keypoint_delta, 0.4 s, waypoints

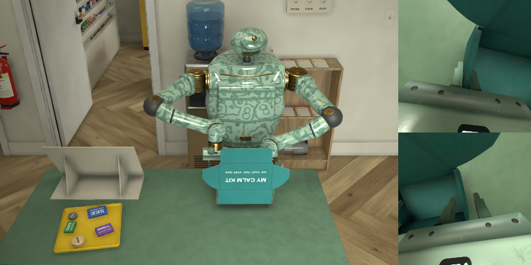R 45 1083 1533, -1 96 -27, -100 0 2, 40. L 294 1167 1511, -1 90 -43, -100 0 3, 9. Base. Camera 2002, -1 49 87, 100 3 0

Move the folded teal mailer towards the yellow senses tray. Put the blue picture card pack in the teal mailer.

R499500501500501500500501500 L499500501504499499495499499 B486457542
